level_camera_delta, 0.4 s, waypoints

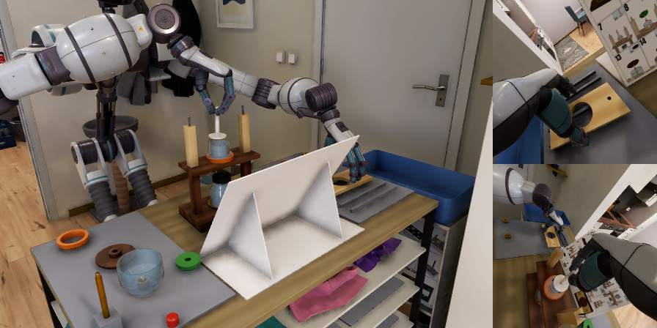R -91 260 1053, 1 100 1, 100 -1 -9, 2, tips 22 46 153, 30 72 155, 6 65 153. L 291 517 1186, 0 100 0, -61 0 79, 106, tips 21 5 154, 34 -121 155, 9 -121 154. Base. Camera 588, -1 38 93, 100 3 0

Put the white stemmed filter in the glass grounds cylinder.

R499509501500500500498t502509498i500491497m500500500 L500500500t500500500m500499500 B500500500
